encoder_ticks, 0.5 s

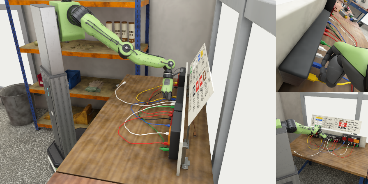R joints 36 41 30 -83 117, 405 -644 37, 13 -5 -99, -81 -58 -8, 0, tips 16 38 106, 19 53 108, 7 45 63, -10 44 56. Torso joints 773. Base. Camera -480 -1535 697, 52 73 -44, 81 -58 0
2461,2512,2388,1098,3383,0,16,38,106,19,53,108,7,45,63,-10,44,56,773,0,0,2048

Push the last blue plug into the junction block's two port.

2510,2518,2313,1157,3365,0,19,51,98,21,41,100,7,44,63,-10,44,56,773,0,0,2048
